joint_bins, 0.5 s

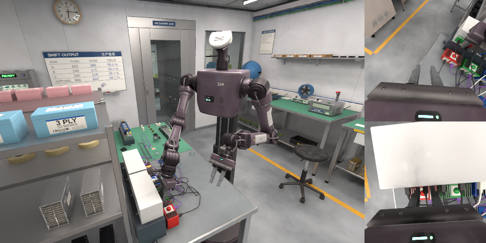R joints 34 -4 -33 59 -9 -83 69, 613 -31 146, 23 -13 -96, -48 -88 0, 26. L joints -14 17 -9 125 -17 -69 35, 478 179 237, 62 -6 -78, -3 -100 5, 26. Torso joints 922. Base. Camera 1085 433 790, -76 -54 -36, -57 82 -2

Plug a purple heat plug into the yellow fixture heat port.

99 145 144 201 108 95 107 69 134 112 119 126 146 110 148 69 128 128 128 128
